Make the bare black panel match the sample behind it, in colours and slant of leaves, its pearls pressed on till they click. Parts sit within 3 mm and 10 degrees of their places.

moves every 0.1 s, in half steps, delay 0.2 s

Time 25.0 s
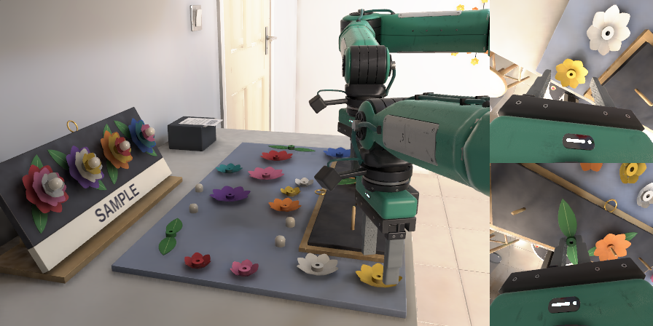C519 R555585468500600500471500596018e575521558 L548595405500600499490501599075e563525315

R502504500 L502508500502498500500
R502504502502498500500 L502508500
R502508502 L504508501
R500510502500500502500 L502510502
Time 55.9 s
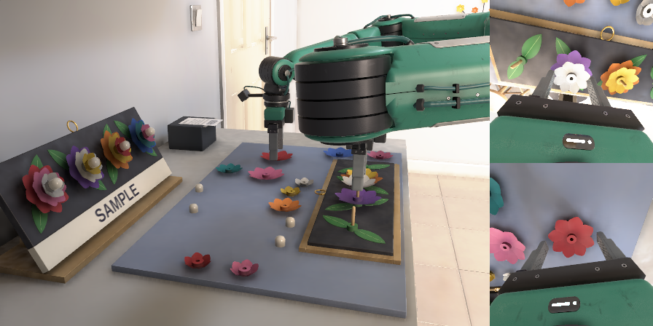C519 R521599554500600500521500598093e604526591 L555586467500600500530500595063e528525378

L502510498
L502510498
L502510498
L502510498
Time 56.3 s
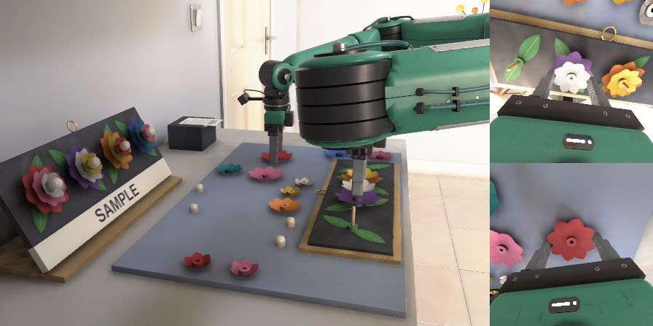C519 R521601554500600500521500598081e604527591 L555588467500600500530500595063e528526378

L500510498
L500508498500500500510
L502504498500500500509
hold
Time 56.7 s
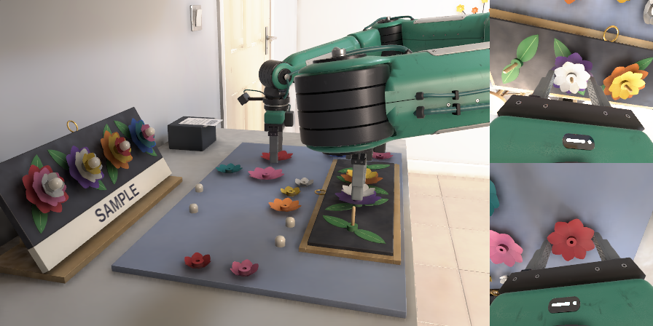C519 R521601554500600500521500598080e604527591 L555591467500600500530500595063e528528378

hold
L502498500
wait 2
L500484500
L498470500
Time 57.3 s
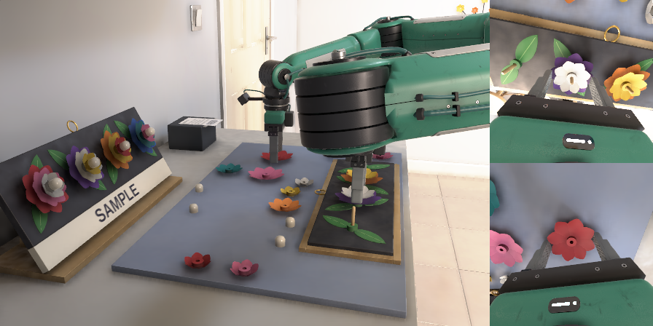C519 R521601554500600500521500598080e604527591 L555591467500600500530500595072e528528378

L484460512
L465458527500502500482
L444476544e496484531
L429500554500504500500e496492543
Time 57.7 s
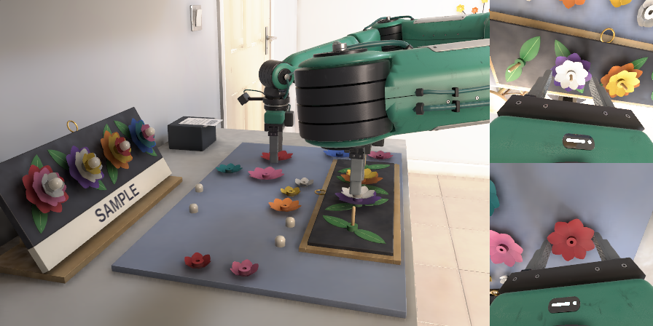C519 R521601554500600500521500598080e604527591 L552585469500600500530500595071e528524380

L425516559
L425522557500504500500
L431524552500506502500
L440530545502506502500
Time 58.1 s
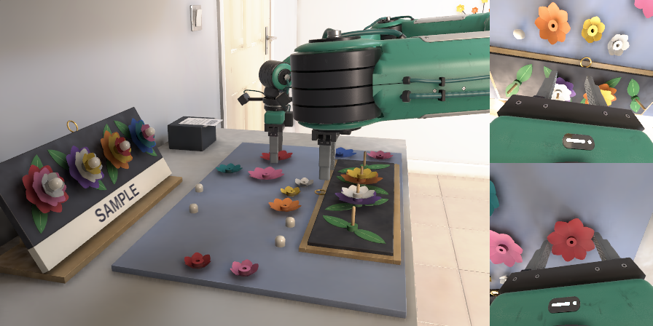C519 R521601554500600500521500598081e604527591 L539585479500600499532500595054e527523387

L456532534502504502500
L471532522
L487528510500502502500
L496518501
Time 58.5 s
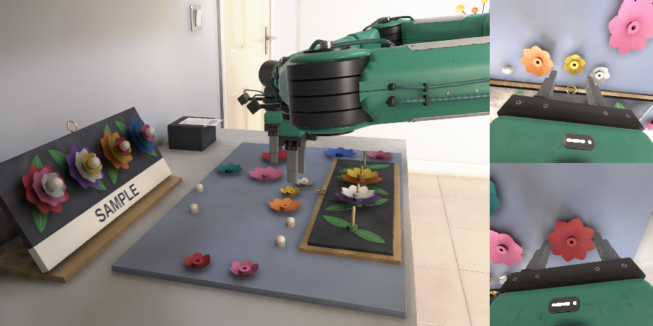C519 R521601554500600500521500598080e604527591 L525592490500600500536500593054e527528398

L502508498
L502502498
hold
hold
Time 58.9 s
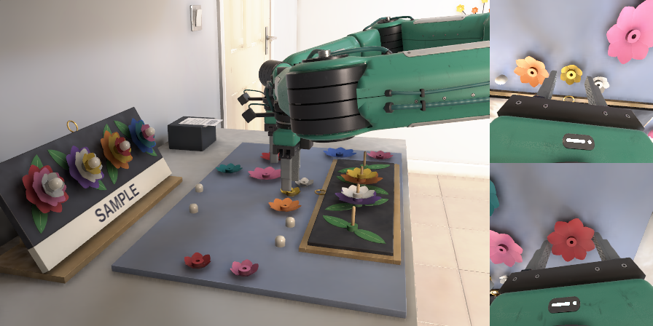C519 R521601554500600500521500598080e604527591 L524595491500600500537500593054e528530398

L502500498
L502502498
L502504498
L502506498
L502508498
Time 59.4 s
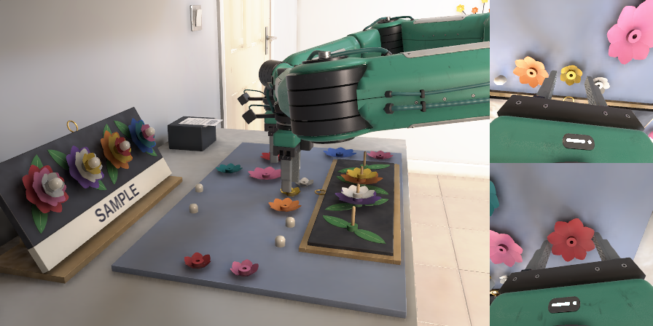C519 R521601554500600500521500598080e604527591 L524596491500600500537500593054e528530398

L502508498
L502510498e501502504
L502510498
L502506500
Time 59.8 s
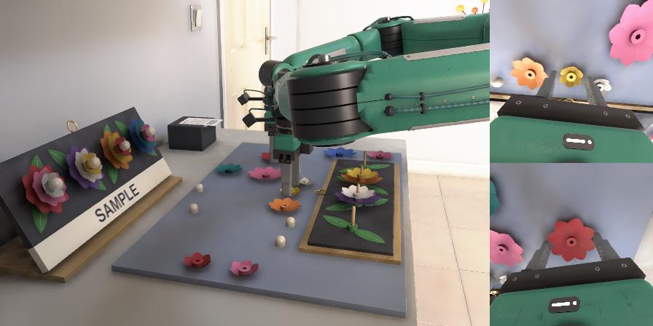C519 R521601554500600500521500598080e604527591 L524598491500600500537500593054e528531398

hold
hold
L500498498500500500484
hold
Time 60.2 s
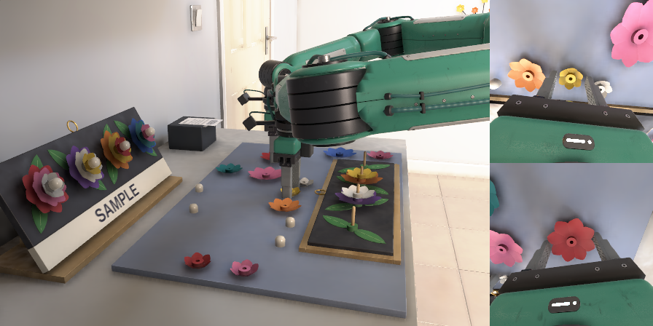C519 R521601554500600500521500598080e604527591 L524599491500600500537500593054e528531399

L502498498
hold
hold
L502498498502500500495
hold
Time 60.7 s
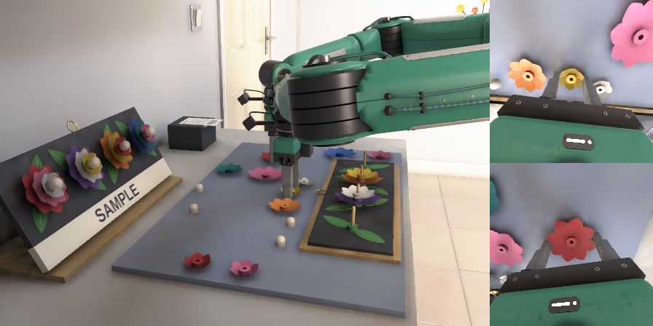C519 R521601554500600500521500598080e604527591 L524599491500600500537500593041e528531399

L502498498500500500500
hold
L502496498
L500486498
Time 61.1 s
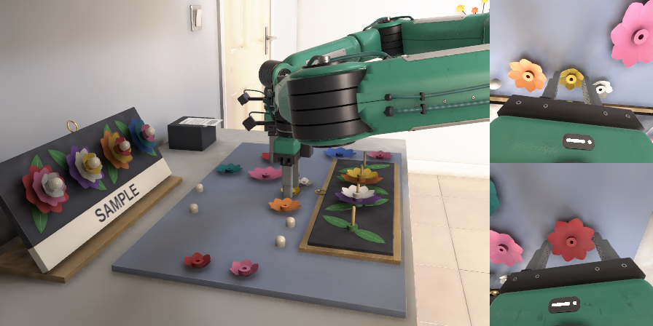C519 R521601554500600500521500598080e604527591 L524599491500600500537500593041e528531399

L503472495
L520456483500498500500
L540446468500496500500
L556446456500490500500e496470460
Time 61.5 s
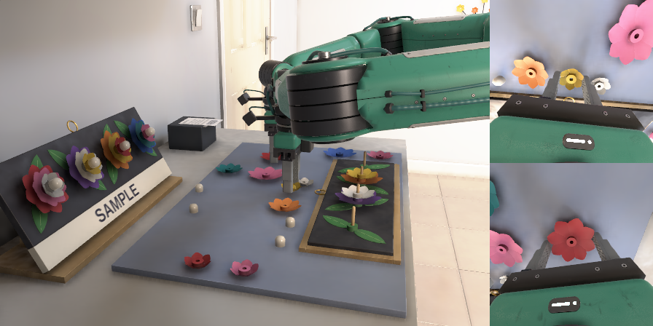C519 R521601554500600500521500598080e604527591 L526594490500600500536500593041e527529397

L566456448500482500500
L569464444500480498500
L571468444500480498500
L569474448498478498500
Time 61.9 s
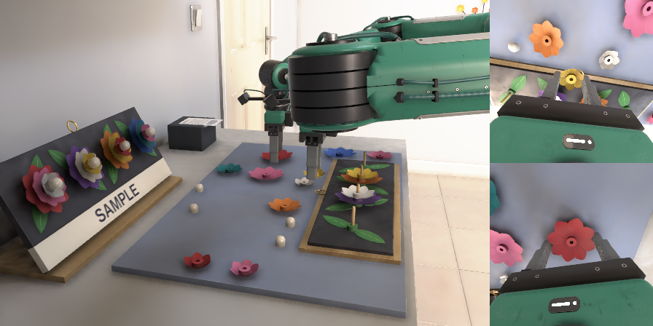C519 R522601554500600500521500598080e604527591 L537585481499600501528500596041e527524390

L562482453498478500500
L551492461500480500500
L540502468500484498500
L524510481500490498500e503504492
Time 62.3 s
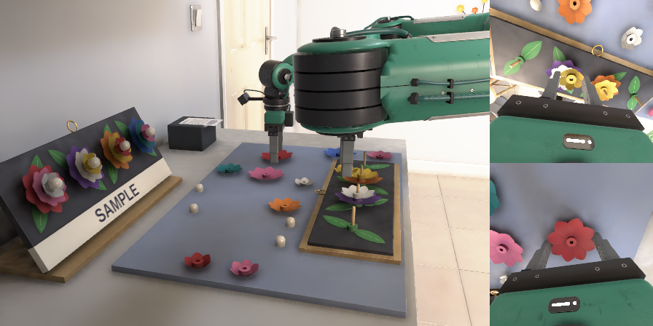C519 R521601554500600500521500598080e604527591 L552581470499600500510500599041e528523380

L511512492500494500500
L504508497
hold
hold
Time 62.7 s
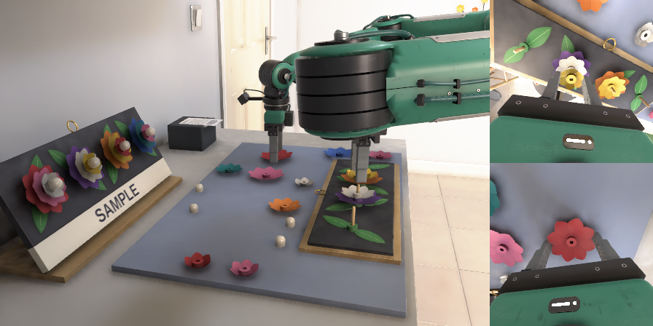C519 R521601554500600500521500598080e604526591 L555583467500600500505500600041e528523378

hold
L502500498
L502504500
L502508500
L502510498
L502510498
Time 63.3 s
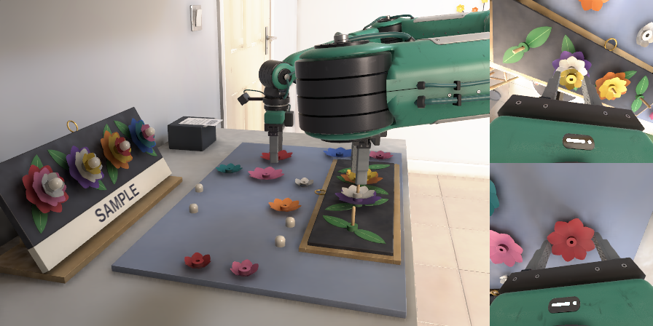C519 R521601554500600500521500598080e604526591 L555584467500600500505500600041e528524378

L502510498
L502510500
L502510500
L502510498
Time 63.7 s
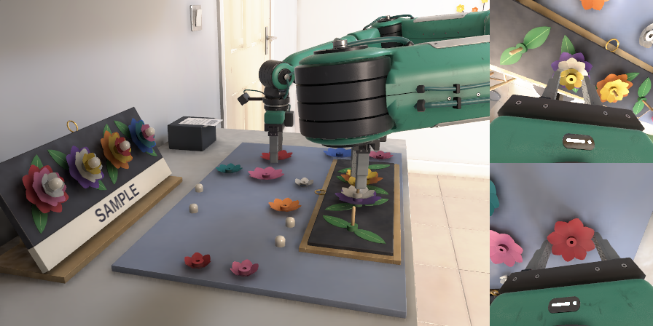C519 R521601554500600500521500598080e604526591 L555586467500600500505500600041e528525378

L502510498
L502506498500500500510
L502502500500500500509
hold
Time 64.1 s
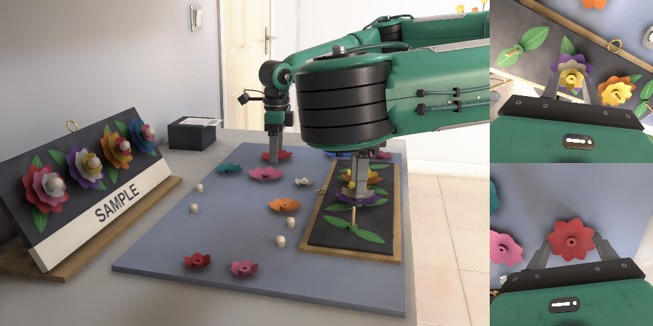C519 R521601554500600500521500598080e604526591 L555589467500600500505500600041e528527378

hold
hold
hold
R502484500 L502486498
R503468494 L497474496
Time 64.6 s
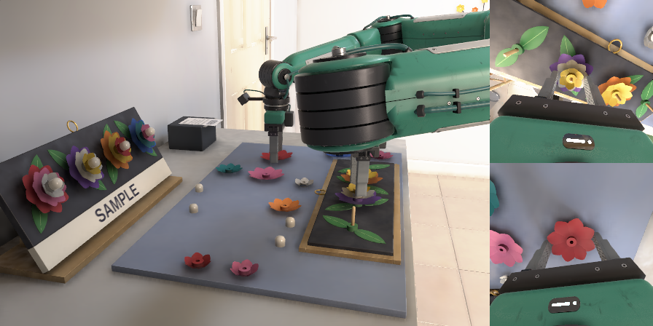C519 R521601554500600500521500598080e604526591 L555589467500600500505500600050e528527378

R509456466500502500500 L482464486500502500500
R517454435502504500500 L462464473500502500503
R522462410502508500500 L444476459500504500500
R524474400500510500500 L433492455500508500500
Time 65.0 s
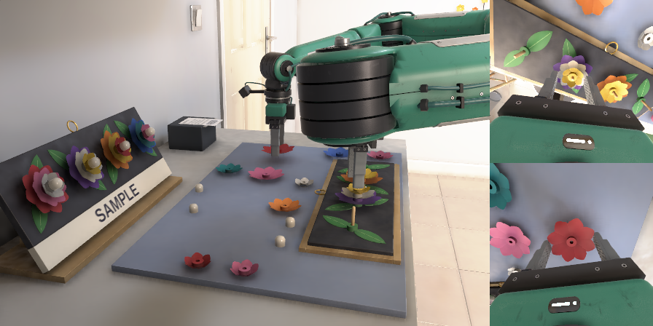C519 R523593547500600500522500598080e603523590 L551583465500600500506500600053e529523374

R524484396500512500500 L431502453500508500500
R524486400500512500500 L431506453500508500500e515494447
R526486397500512500500 L431506453498508500500
R526486395500512500500 L431506453498508500500
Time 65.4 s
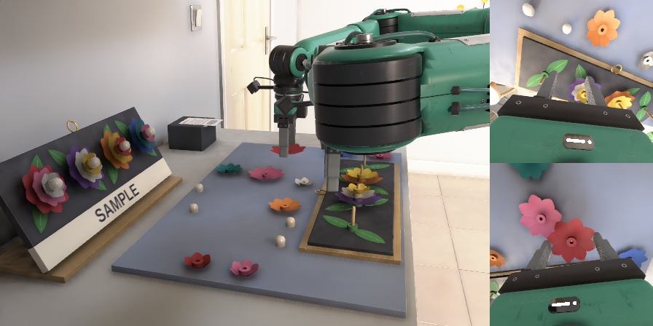C519 R528589525500600500530500595080e597521585 L536582455500600500512500599053e531522362

R526488397500512498500 L431508455500510500500
R524486398498512498500 L431506455500510502500
R526484397498514500500 L431506453500508502500
R526484397500514500500 L431506455500508500500
